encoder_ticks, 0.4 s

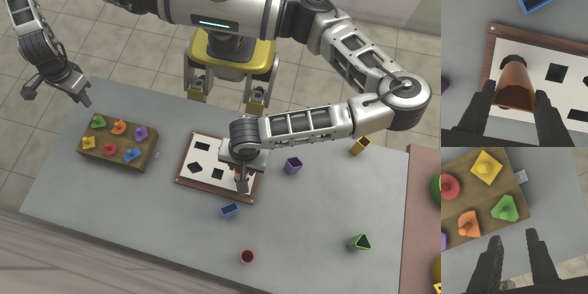R joints -3 106 6 129 -76 81 -128, 313 -336 163, 3 2 -100, -21 -98 -2, 26. L joints 109 40 -109 115 -80 79 -111, 388 138 130, 0 0 -100, -4 -100 0, 42. Torso joints 389. Base. Camera 635 169 895, -35 -12 -93, -25 97 -3
2016,3249,2120,3521,1179,2966,591,26,3283,2506,813,3356,1142,2942,785,42,389,0,0,2048

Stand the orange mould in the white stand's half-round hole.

2238,3133,1914,3525,1137,3034,604,26,3282,2505,812,3356,1141,2941,786,39,390,0,0,2048
